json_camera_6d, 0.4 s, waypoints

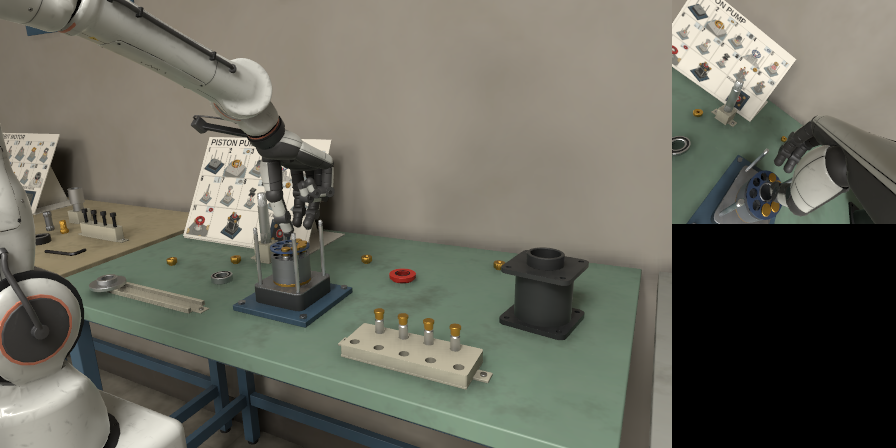R -78 -4 1011, 8 95 31, 52 -30 80, 26, tips 21 43 177, 34 90 178, 9 90 178, -14 57 92, -30 55 84. Base. Camera 432, -5 -96 -28
{"arm": {"position": [-0.078, -0.004, 1.011], "rotation": [-0.853, -0.099, 0.513, 0.517, -0.302, 0.801], "gripper": 0.026, "thumb": [0.021, 0.043, 0.177], "index": [0.034, 0.090, 0.178], "middle": [0.009, 0.090, 0.178], "ring": [-0.014, 0.057, 0.092], "little": [-0.030, 0.055, 0.084]}, "base": [0.000, 0.000, 0.000]}

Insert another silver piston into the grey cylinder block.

{"arm": {"position": [-0.052, -0.031, 0.960], "rotation": [-0.818, -0.116, 0.563, 0.570, -0.286, 0.770], "gripper": 0.026, "thumb": [0.021, 0.043, 0.177], "index": [0.034, 0.091, 0.178], "middle": [0.009, 0.090, 0.178], "ring": [-0.014, 0.058, 0.093], "little": [-0.030, 0.056, 0.084]}, "base": [0.000, 0.000, 0.000]}
